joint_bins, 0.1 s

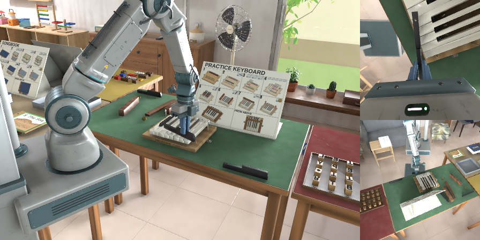R joints 17 36 25 116 -27 33 -70, 508 18 878, 0 0 -100, 100 10 0, 10. Torso joints 541. Base. Camera -200 -787 1431, 58 69 -43, 77 -64 2

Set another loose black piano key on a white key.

111 129 119 120 138 132 164 0 128 128 128 128
